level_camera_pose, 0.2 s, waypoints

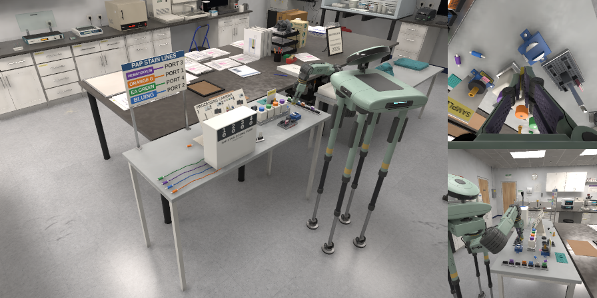R 518 990 2152, -20 97 9, 2 10 -100, 5. Base. Camera 2023, 0 55 83, 100 1 0
R629747788480597509502510400005 B500500500

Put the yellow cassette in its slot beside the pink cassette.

R621746782479598506518510402000
